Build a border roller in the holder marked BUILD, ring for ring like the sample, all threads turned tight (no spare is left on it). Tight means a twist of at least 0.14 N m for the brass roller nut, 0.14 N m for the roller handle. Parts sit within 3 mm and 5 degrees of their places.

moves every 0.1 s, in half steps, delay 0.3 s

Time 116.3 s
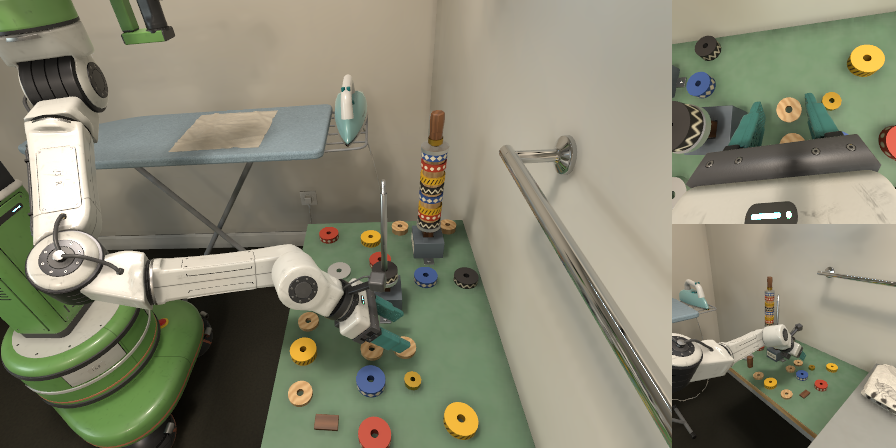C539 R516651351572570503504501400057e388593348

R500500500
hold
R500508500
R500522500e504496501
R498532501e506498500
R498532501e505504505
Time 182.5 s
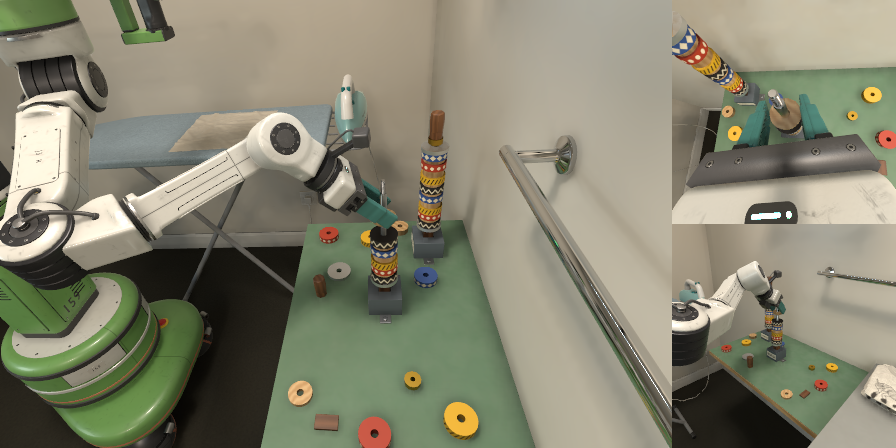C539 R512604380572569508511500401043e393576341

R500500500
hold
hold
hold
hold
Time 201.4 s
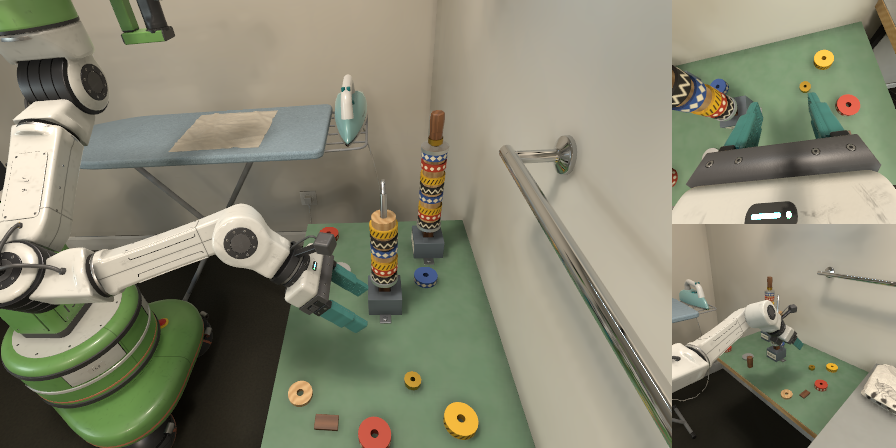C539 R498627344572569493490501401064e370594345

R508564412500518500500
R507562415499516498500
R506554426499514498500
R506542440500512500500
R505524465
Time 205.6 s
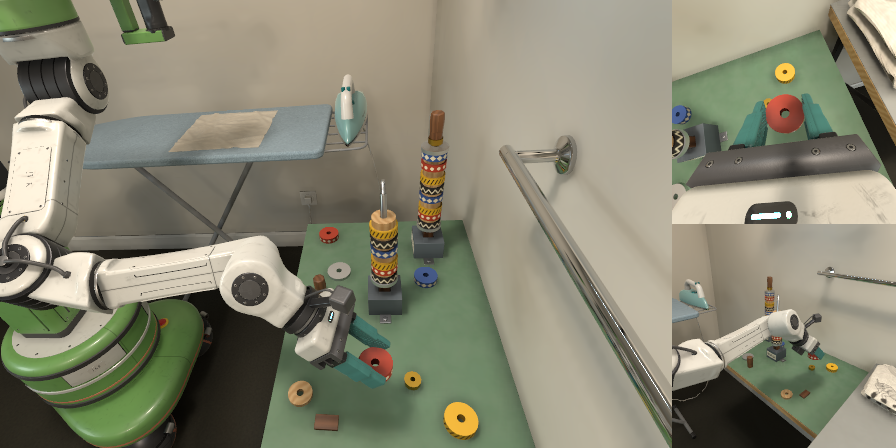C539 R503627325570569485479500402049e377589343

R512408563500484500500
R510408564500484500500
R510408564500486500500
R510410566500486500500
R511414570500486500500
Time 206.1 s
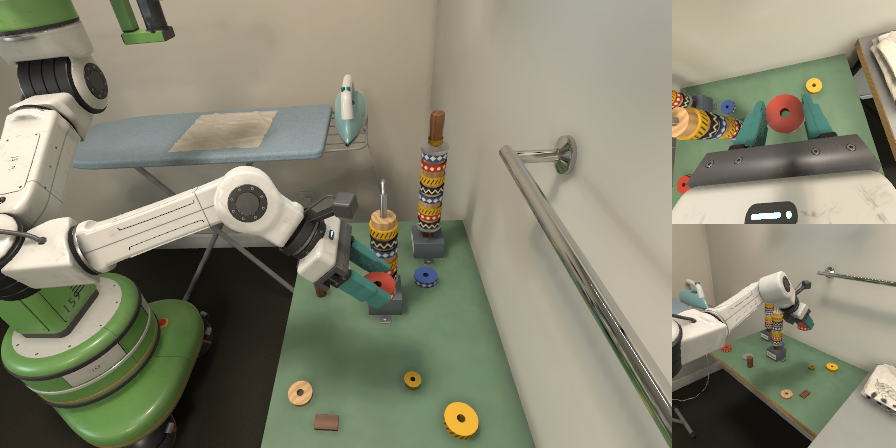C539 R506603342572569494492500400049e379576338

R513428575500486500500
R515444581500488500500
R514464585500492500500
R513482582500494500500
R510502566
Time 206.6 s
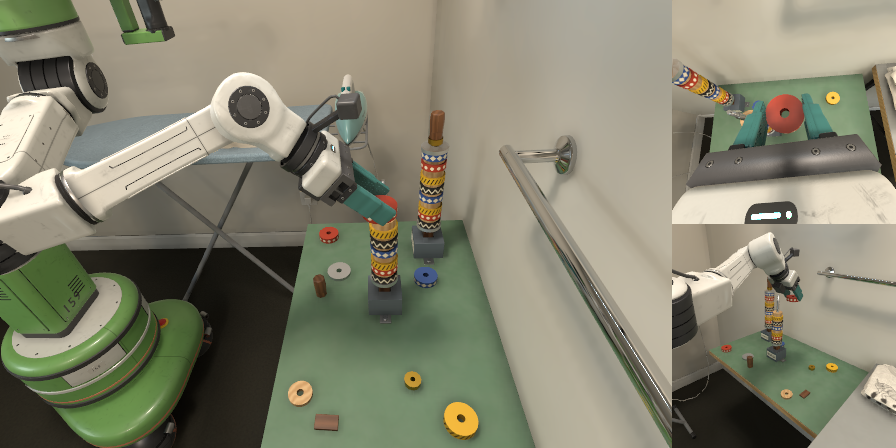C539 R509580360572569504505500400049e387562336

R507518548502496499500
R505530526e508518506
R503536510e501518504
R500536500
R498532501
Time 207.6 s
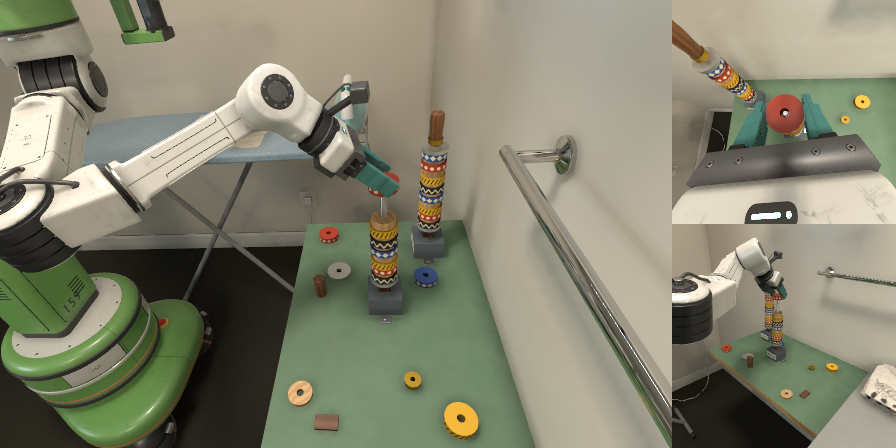C539 R512586380572569508511500401049e395565339

hold
hold
R499498498
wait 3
R498502501
R499506502
R499516502
R498526501
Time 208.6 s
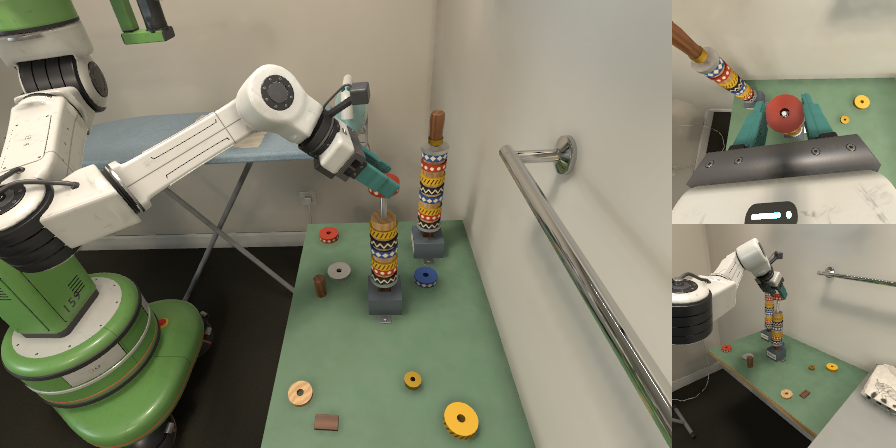C539 R512586380572569508511500401049e395565339

R499540498
R500550500
R501550502
R500542500498500501516
R500524500
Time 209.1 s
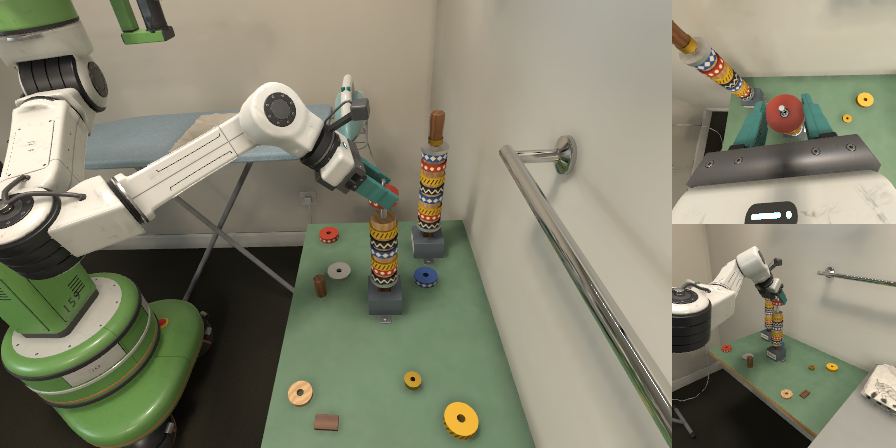C539 R512593380572569508511500401049e394569339

hold
R498500501
hold
hold
hold
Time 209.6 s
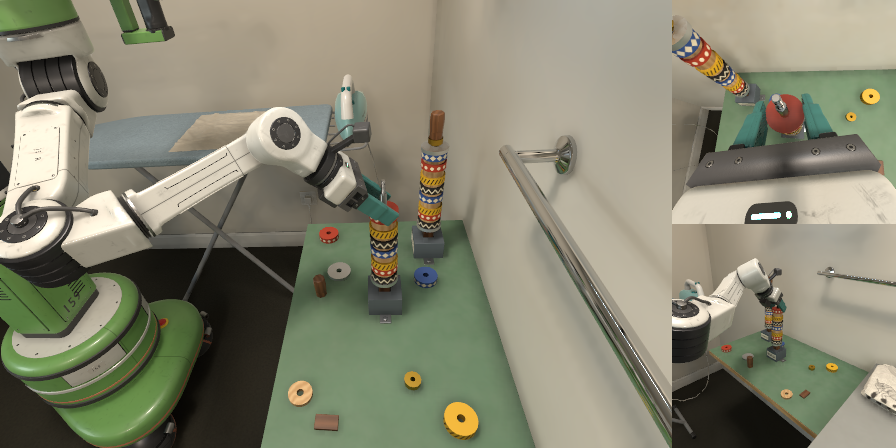C539 R512600380571569508511500401049e393575341

hold
R462496496
R424496490500502500492
R405508473501504502500
R409530459501504504500
R428554444501506504500
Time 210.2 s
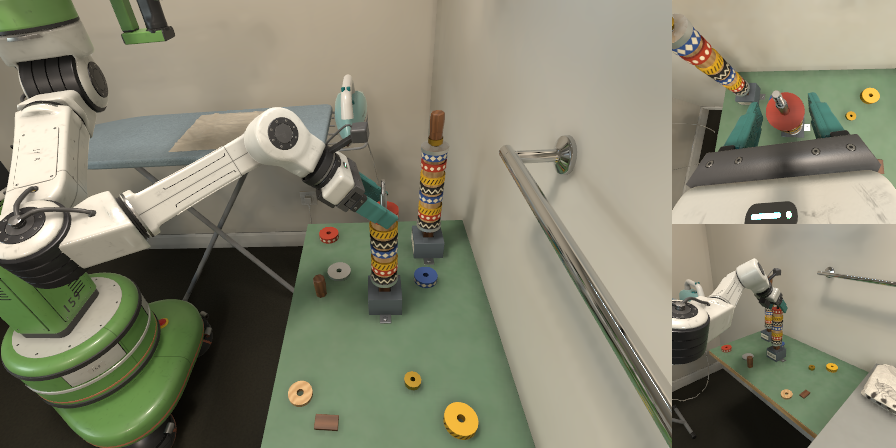C539 R509600380571570508511500401065e391575340

R450574433502510506500
R461582428500512506500
R460582426500512506500
R460582426500512506500
R460582426500512508500
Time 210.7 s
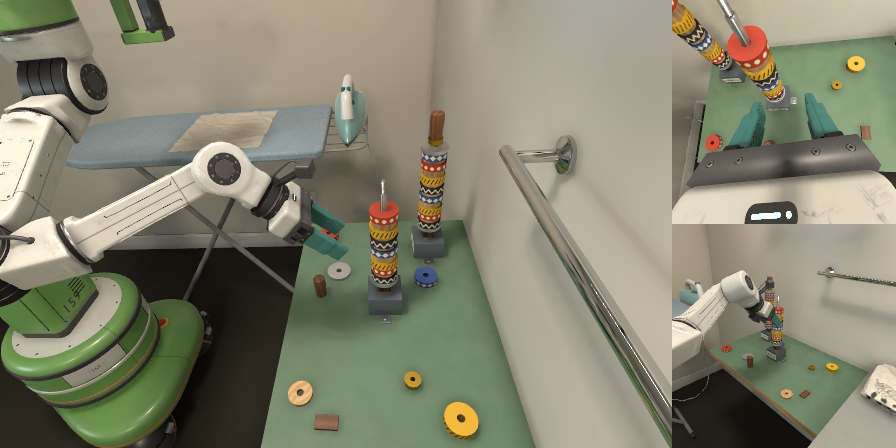C539 R489610368570571504506501400057e368581339

R461582428500510508500
R461582428500510506500e466526518
R461582428500512506500
R463580429500512506500
R467570436499510504500
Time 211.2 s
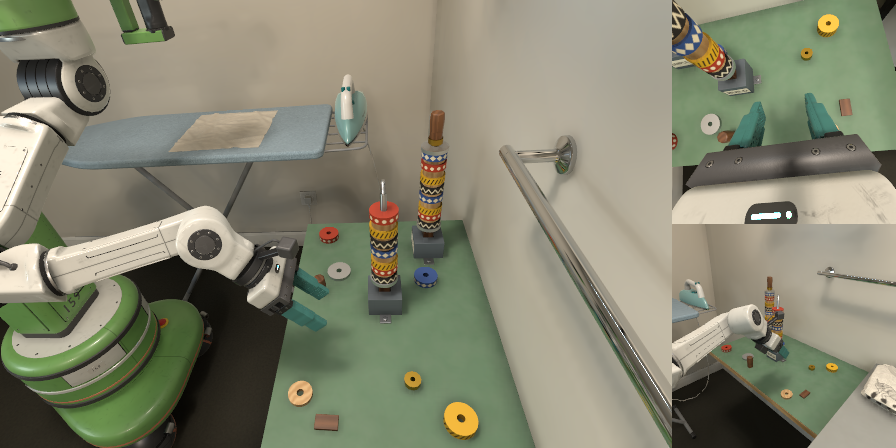C539 R479632348566575497495501400057e355588342

R473556449499508504500e492488494
R484532471e499480488
R492510488
R500500500500502500500
hold
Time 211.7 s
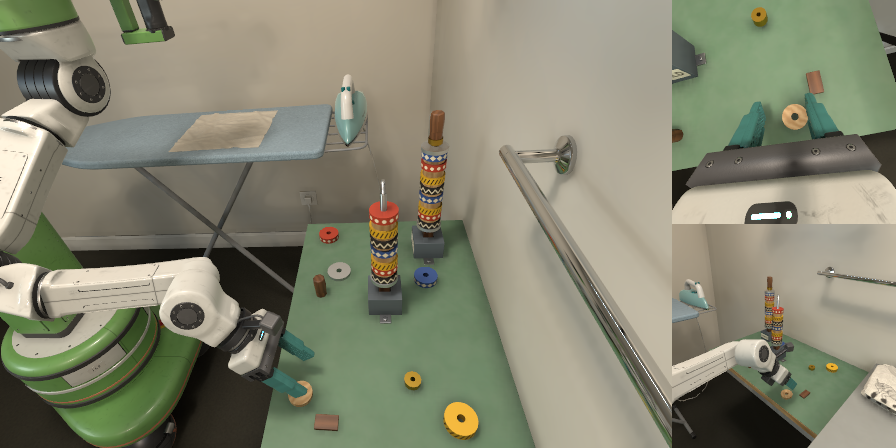C539 R470651331562578491486500401057e350591345

hold
R500512500
R500528500
R500534500
R500528500500500500460
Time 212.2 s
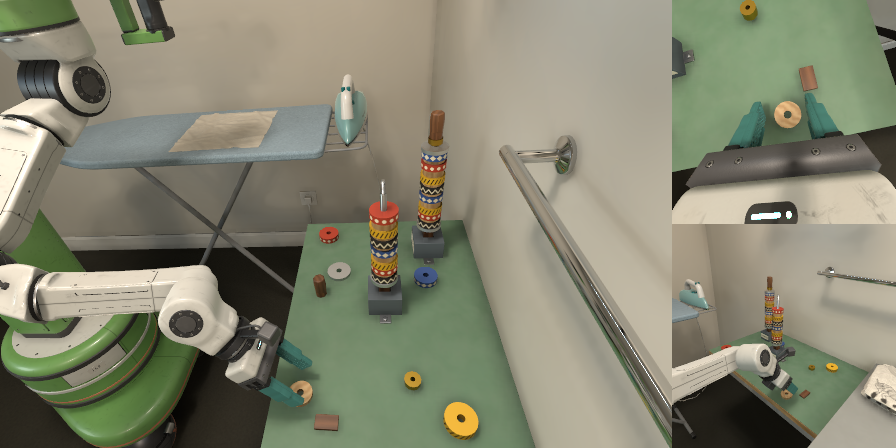C539 R469653330561579490485500401057e350590345

R500516500500500500460
R500508500500500500460
R500502500500500500460
R500500500500500500460
R500500500500500500490
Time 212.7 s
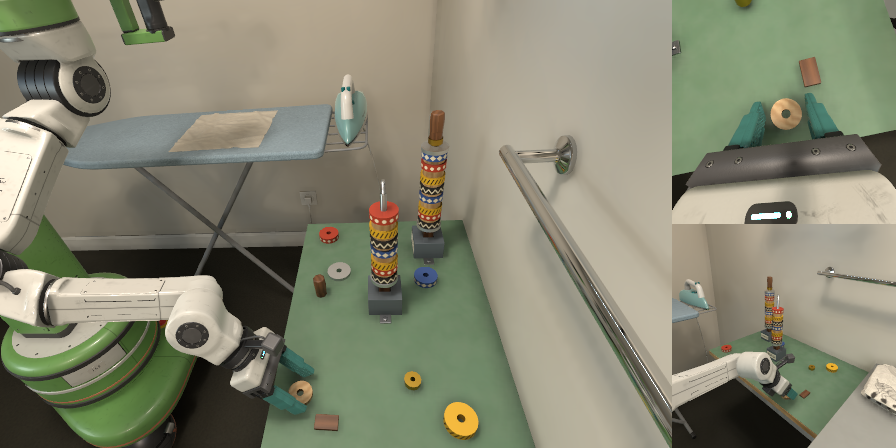C539 R469660330561579490485500401055e351594346

R500500500500500500490
R500500500500500500490
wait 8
R503462503
R507422509500498500500
R516400518500496500500e503446472
R526400532500494500500e515448473
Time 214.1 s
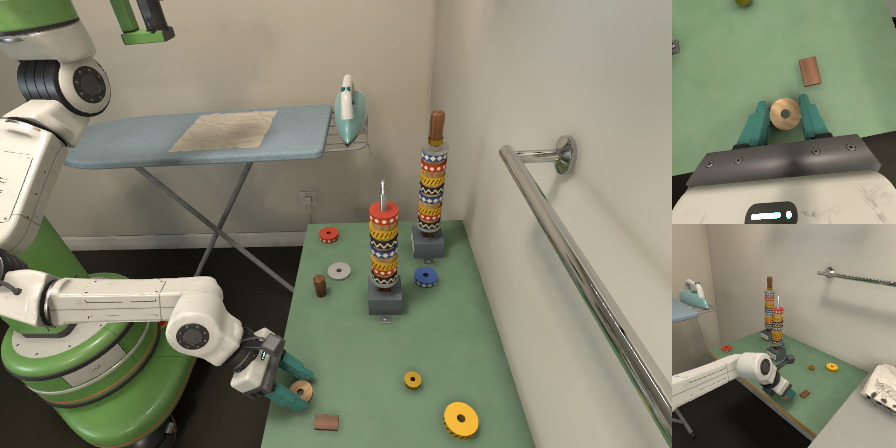C539 R469660330561579491485500401042e351594346

R534400540500492500500e525448472
R540402545500490500500e534448474
R540402547500490500500
R540402547500490500500
R540404547500490500500
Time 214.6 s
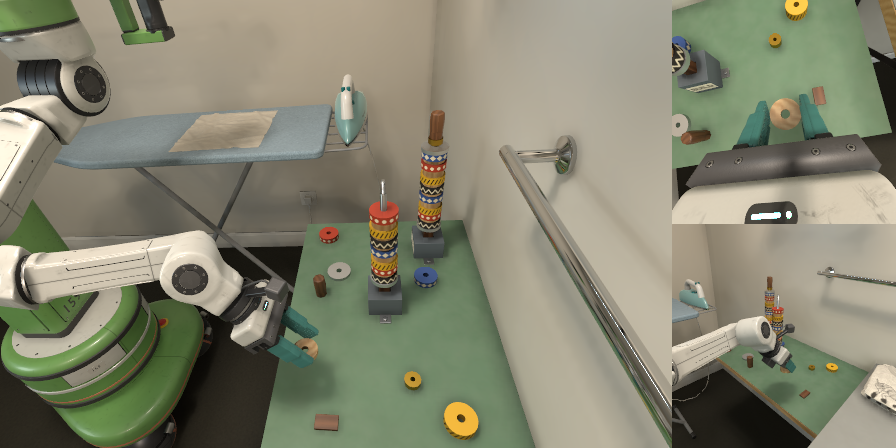C539 R476634337562579493490500401042e353581340

R540404547500492500500
R540402547502492499500
R540402545502490499500
R538404547500490500500
R539404549500490500500
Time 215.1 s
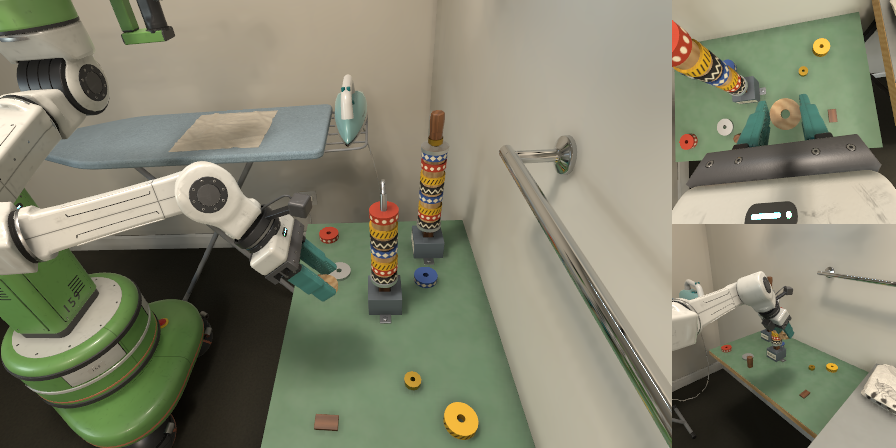C539 R486608349562579498498500400042e365566334

R544408552500490500500
R549416555500492500500
R552436560500494500500
R555458563500494500500
R555480563
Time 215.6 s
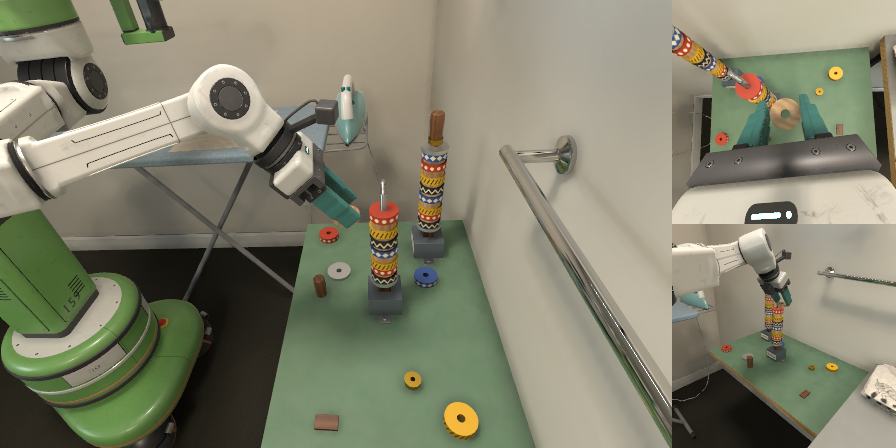C539 R497583362561579504507500400042e378548333

R550498559500498500500
R534516538499498498500
R518530520
R506536507
R501532502e499516498
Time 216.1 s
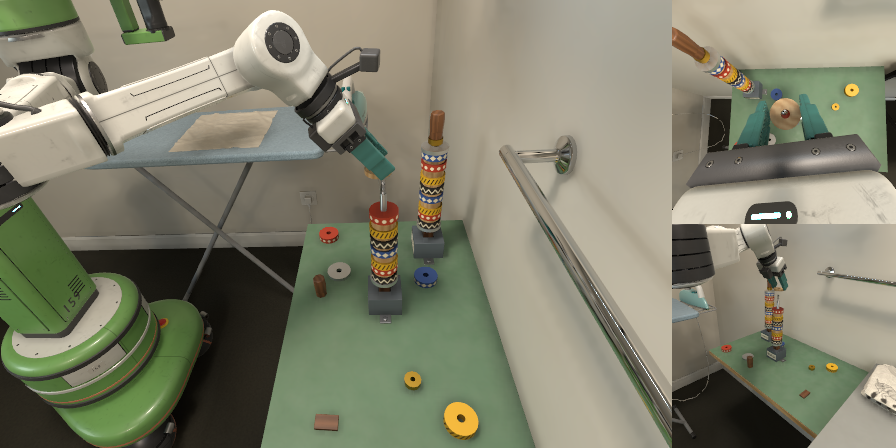C539 R511576378561579506511500401042e397542337

R498520501
hold
R500500500
hold
hold
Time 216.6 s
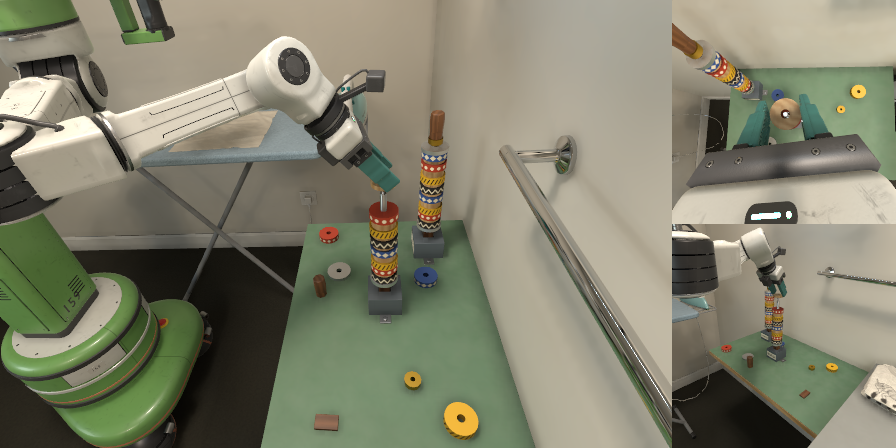C539 R512584380562579507511500401042e399546338

R499502498
R498508499
R498516499
R500524500
R500532500
R500538500
R498542501
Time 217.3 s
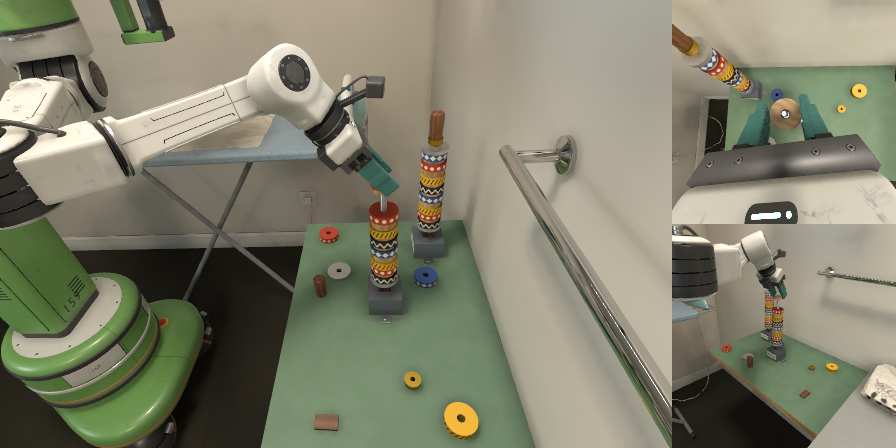C539 R512586379562579507511500401042e399548338

R500540500500500500515
R500526500
hold
hold
hold
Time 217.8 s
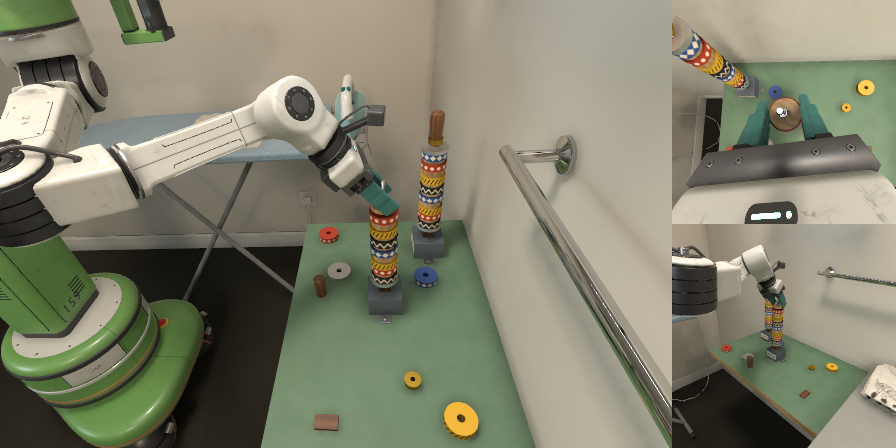C539 R512596379561579507511500401042e399554338

hold
hold
hold
R462496496500500500507
R424496497
R415512514500506500500
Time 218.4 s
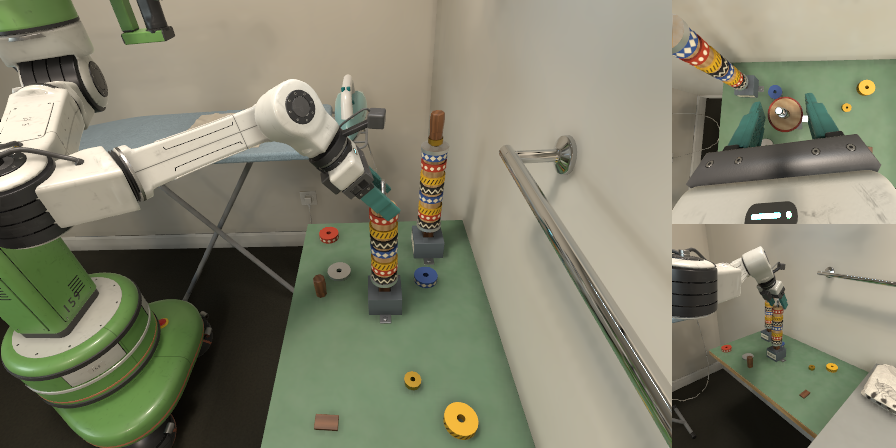C539 R512596379561579507511500401057e399555338

R433534542501510502500
R469554567501514502500
R500564581500518500500
R517570589500518500500
R522572583500520500500
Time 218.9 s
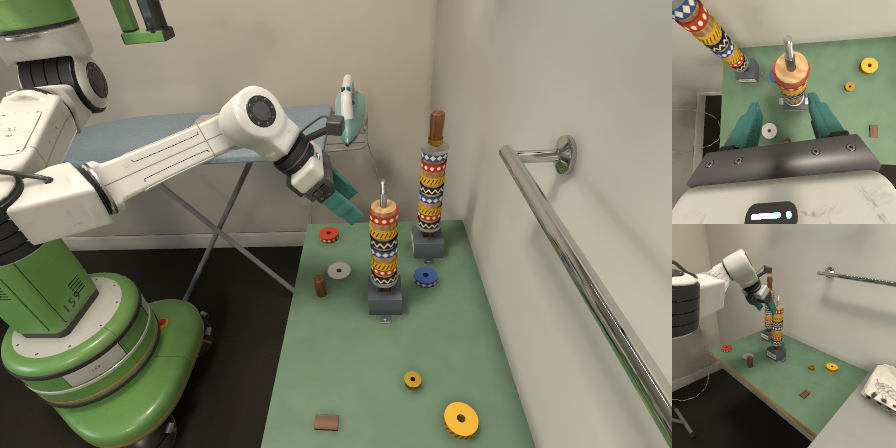C539 R496601384561579504506500400064e388559336

R534578569500520500500
R548584553500522500500
R561584526500522500500
R571582503500522500500
R578576476499520498500
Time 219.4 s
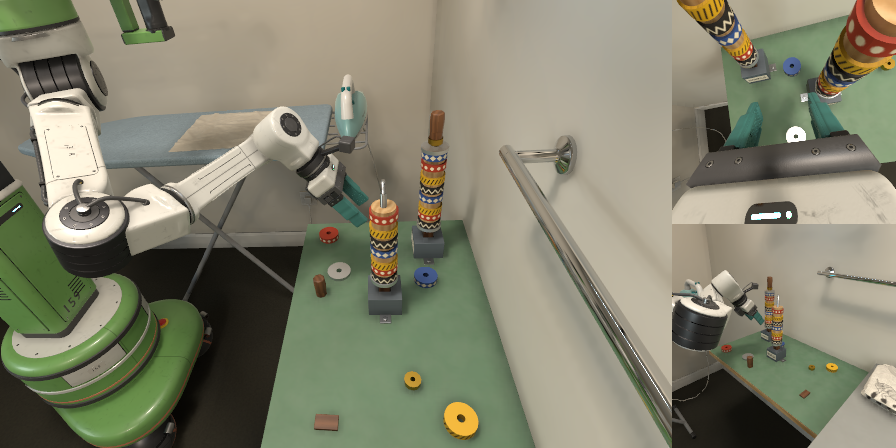C539 R503620405561579493488500401064e405577347

R583570462499518498500
R583564454500518500500
R582562452500516500500
R572554455501514498500
R560542462501512498500
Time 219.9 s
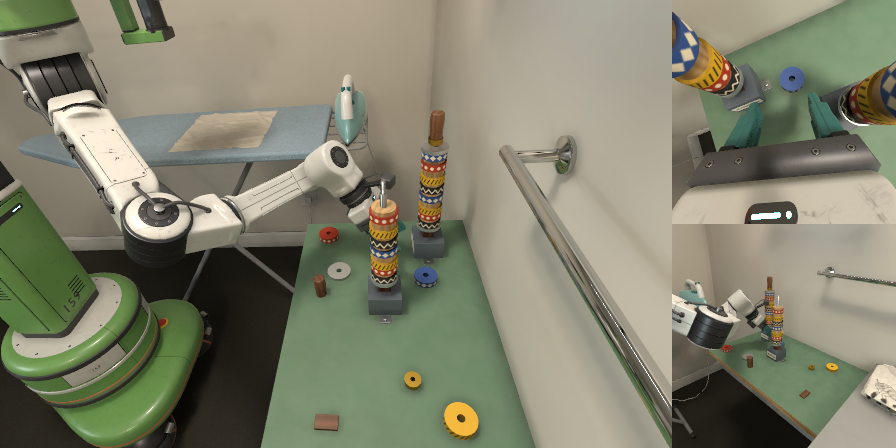C539 R522641402558579481470500405064e419588361

R535524478500508500500
hold
hold
hold
hold
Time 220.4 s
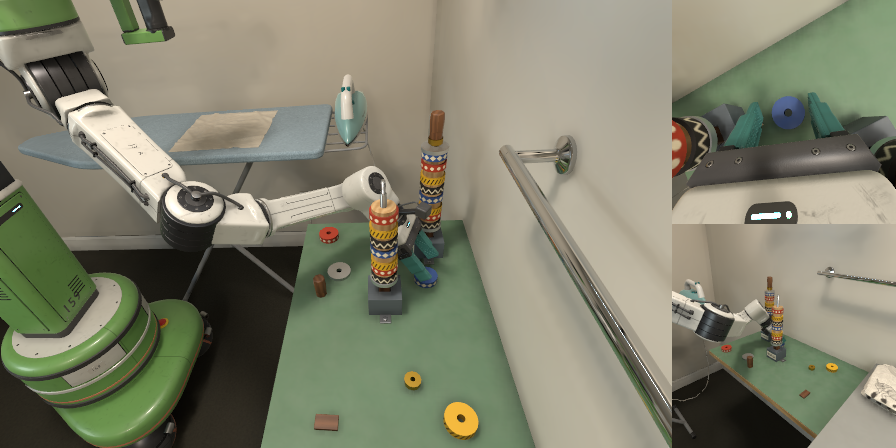C539 R537653394556579475460500408064e428590372

R499514498
R499530496
R499536498
R499528498499500498460
R500518500499500498460
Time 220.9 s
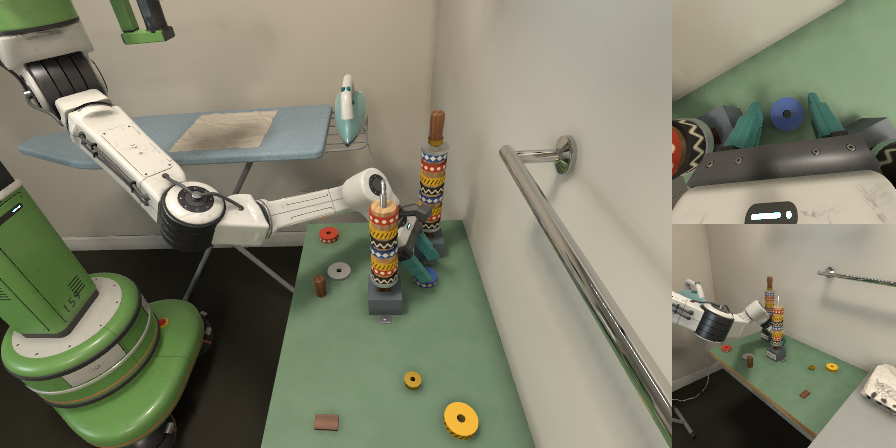C539 R537655393556579475460500408064e428591372

R500508500500500500460
hold
R500500500500500500460
R500500500500500500460
R498500501500500500490
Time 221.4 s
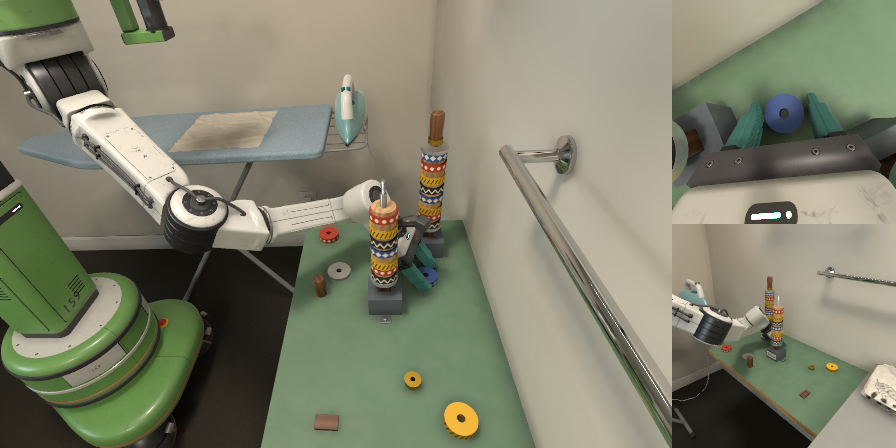C539 R537660393556579475460500408057e428594375

R498500501500500500490
R500500500500500500490
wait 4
R498462501500498500500
R497426503
R493400504500494500500
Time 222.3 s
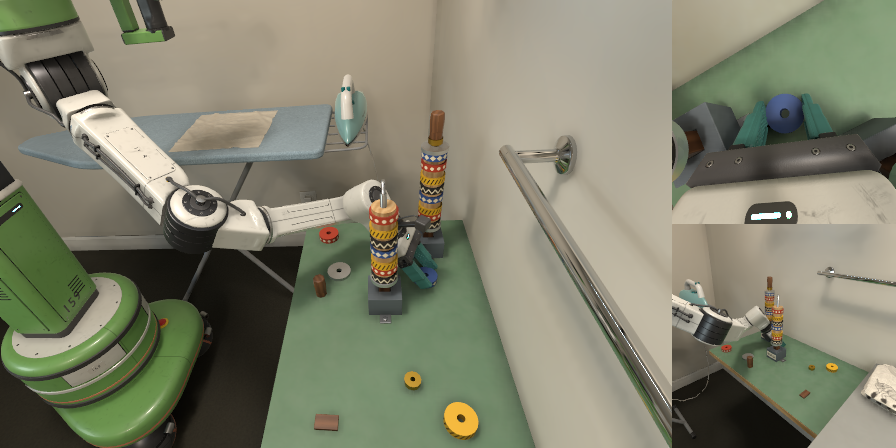C539 R537660393557579475460500408048e428594375

R489396512500488500500
R485390513500486500500e493442454
R484392517500484500500
R484392517500482500500
R482392516501482502500
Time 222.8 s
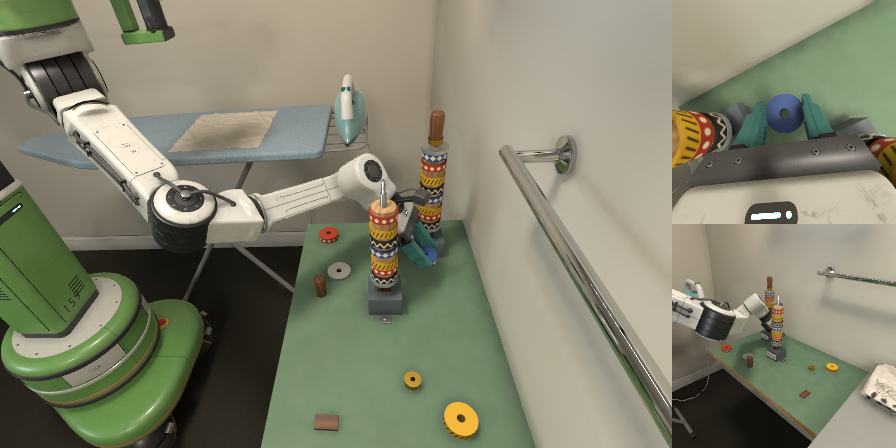C539 R535642394558578478464500407048e427586367

R481392514501482502500
R481392507500480500500
R482392501500478500500
R479394493500478500500
R480394487500476500500
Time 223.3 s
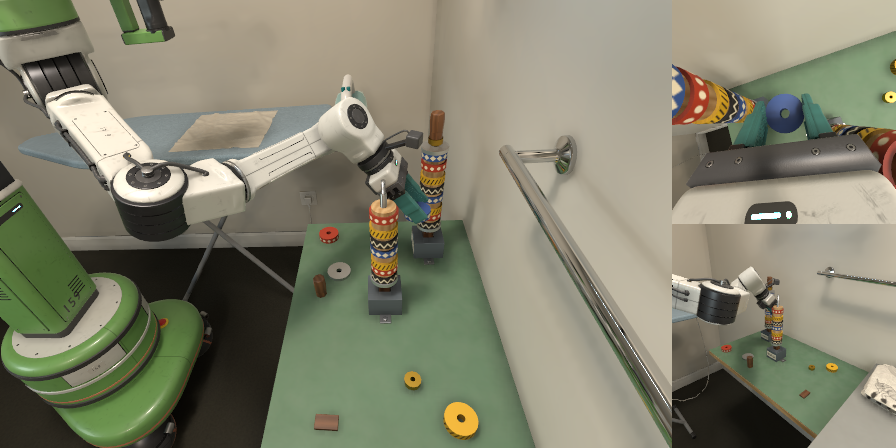C539 R531613398560579487479500402048e425570357

R477398477500476500500
R469412465500478500500
R462432453500482500500
R455458442502488499500e437472462
R453480438500492500500e434486465
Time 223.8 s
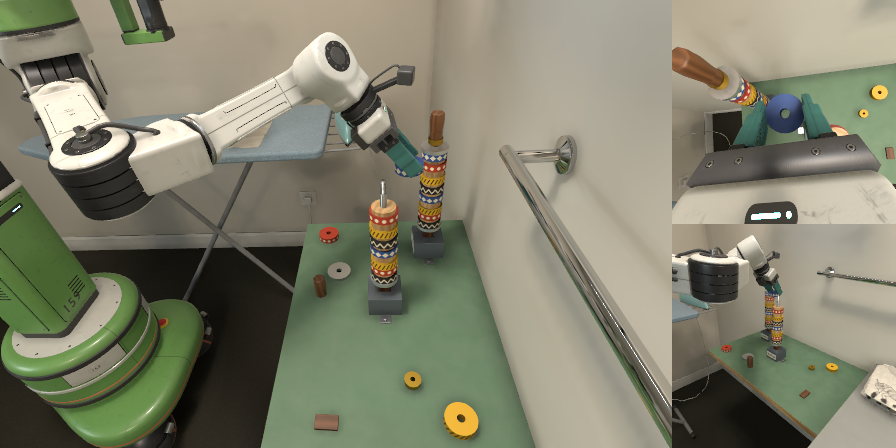C539 R525585396562579500500500400048e418554349

R461504449
R471522463501498502500
R484532480
R495536491
R499534498
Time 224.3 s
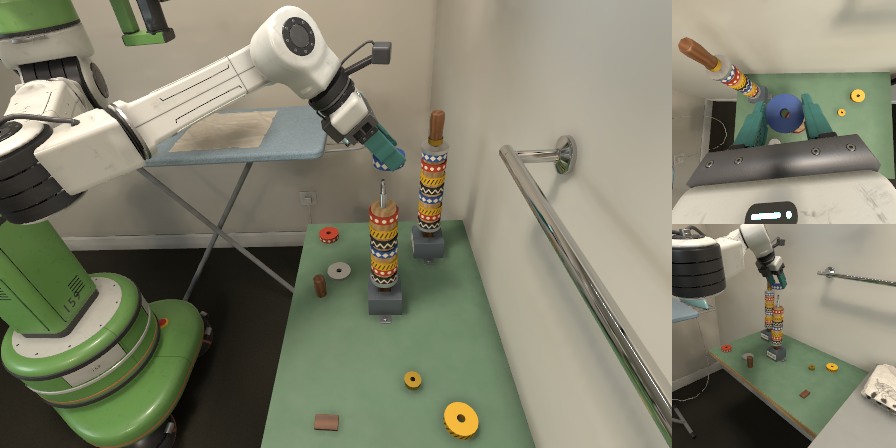C539 R514576382562578506511500401048e403548340

R500532500
R500518500
hold
hold
R499502502
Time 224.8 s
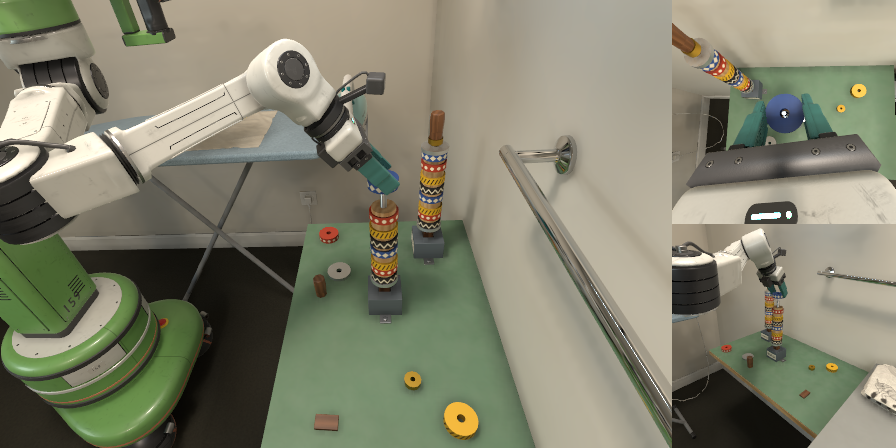C539 R512585379561579507511500401048e400554339

R499508502
R499518502
R500528500
R500534500
R500536500500500500516
R500524500
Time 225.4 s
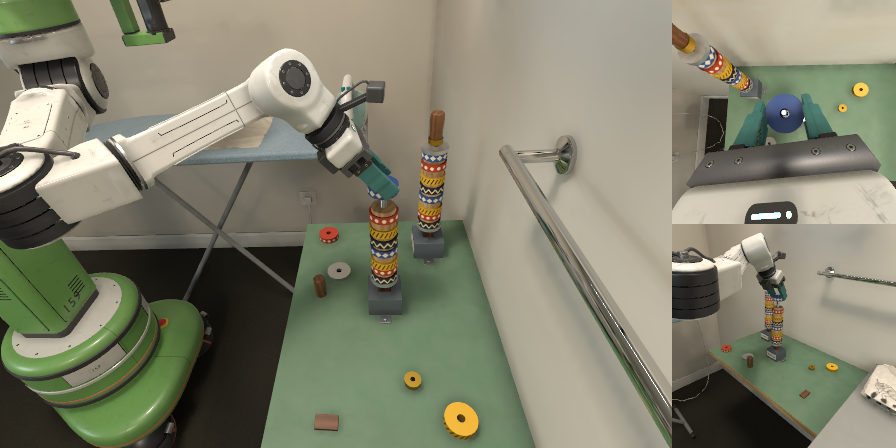C539 R512588380561579507511500401048e400556339

R500508500
hold
hold
hold
hold
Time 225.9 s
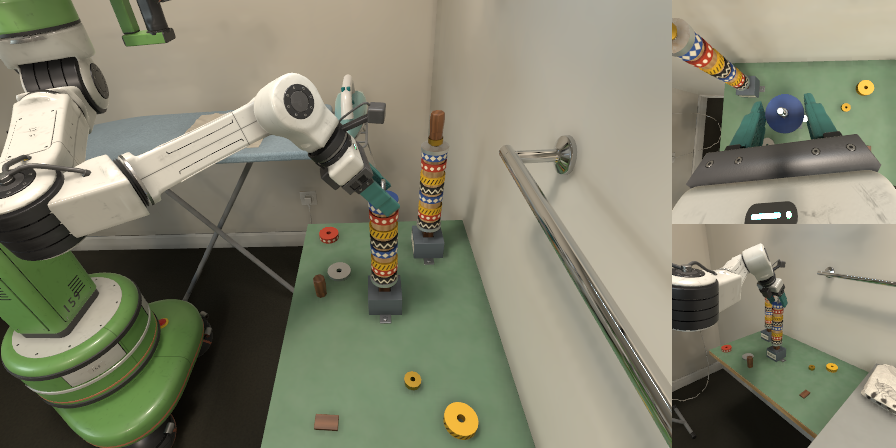C539 R512594380561579507511500401059e399561339

hold
R462496496500500500504
R423498493
R407518501
R418548517499498504500
R447578532498496509500
R472596541498496509500
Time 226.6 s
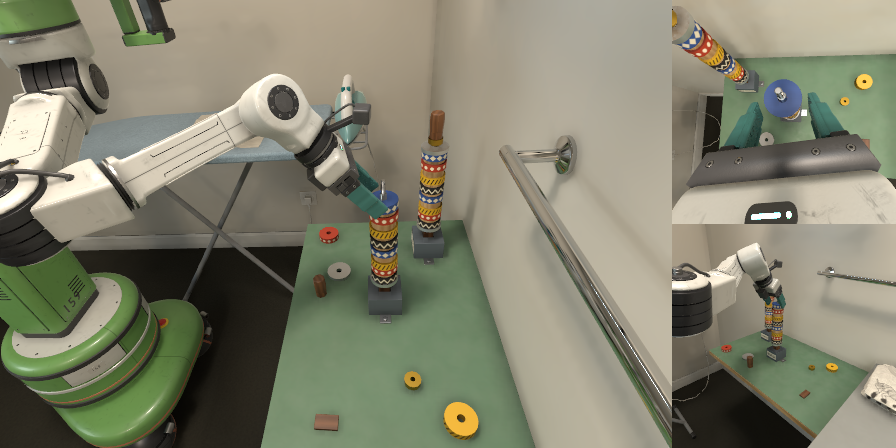C539 R504594379561579507511500401068e392562337

R486606547500494508500
R487606549498494509500
R489606549498496509500
R488606547498496509500
R488606547498496509500
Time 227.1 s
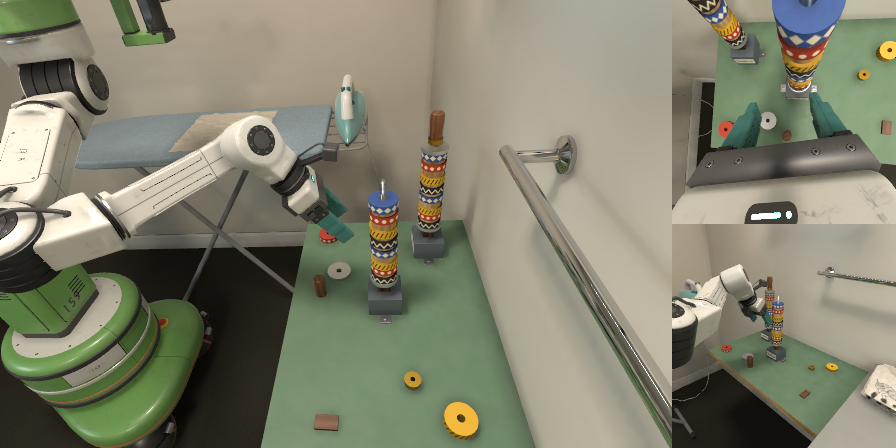C539 R492615387556582508514500401068e385574338

R488604545498496509500
R489592541500496508500
R491572534500496506500
R495542518
R498514507
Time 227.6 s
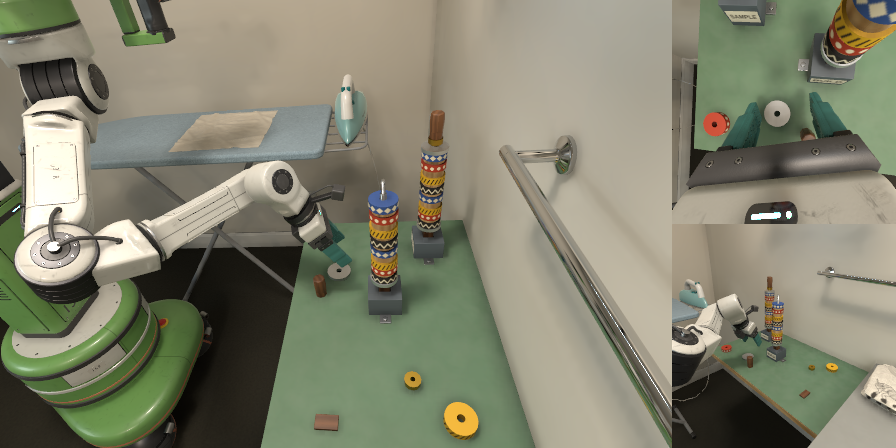C539 R489643400549587509518500402068e390589346

hold
hold
hold
R498514501
R498530501
